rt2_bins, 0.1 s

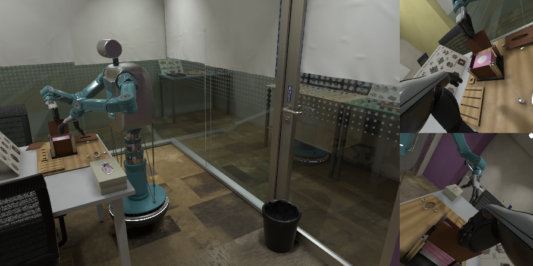R 477 -54 972, -4 21 -98, 2 98 20, 0, tips 15 38 124, 23 52 126, 4 53 125. L 418 251 951, 0 0 -100, -70 71 0, 96, tips 15 29 113, 22 -122 114, 4 -123 115. Base. Camera 530 2005 1517, -45 -82 -34, -87 49 -2

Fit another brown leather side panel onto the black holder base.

0 128 128 131 127 128 128 255 128 128 128 128 128 128 128 128 128 128 128 128 128 128 128 0 128 128 128 128 128 128 128 128 128 128 128 128
